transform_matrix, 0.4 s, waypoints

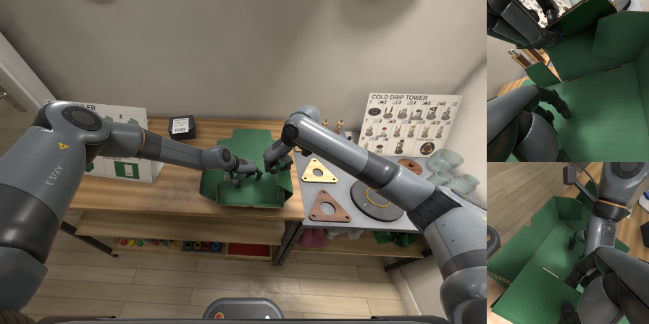R 545 -129 907, -5 -29 -95, 11 95 -30, 1, tips 17 31 108, 24 52 111, 6 45 63, -14 43 57. L 566 -18 814, 1 -1 -100, -54 84 -1, 42, tips 17 -6 118, 27 -86 120, 6 -44 75, -13 -40 66. Base. Head 0 49. Camera 123 -1 1434, 66 0 -75, 0 -100 0
right matrix: -0.993 0.112 -0.045 0.545 0.120 0.948 -0.293 -0.129 0.010 -0.297 -0.955 0.907; gripper: 0.001; thumb: 0.017 0.031 0.108; index: 0.024 0.052 0.111; middle: 0.006 0.045 0.063; ring: -0.014 0.043 0.057
left matrix: -0.843 -0.539 0.008 0.566 -0.539 0.843 -0.009 -0.018 -0.002 -0.012 -1.000 0.814; gripper: 0.042; thumb: 0.017 -0.006 0.118; index: 0.027 -0.086 0.120; middle: 0.006 -0.044 0.075; ring: -0.013 -0.040 0.066
base: 0.000 0.000 0.000
head: 0.001 0.850

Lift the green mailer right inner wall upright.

right matrix: -0.994 0.106 -0.028 0.557 0.110 0.957 -0.269 -0.131 -0.002 -0.270 -0.963 0.944; gripper: 0.006; thumb: 0.017 0.025 0.107; index: 0.025 0.058 0.111; middle: 0.006 0.045 0.065; ring: -0.013 0.042 0.058
left matrix: -0.848 -0.530 0.019 0.563 -0.530 0.847 -0.033 -0.016 0.002 -0.038 -0.999 0.796; gripper: 0.045; thumb: 0.015 -0.003 0.119
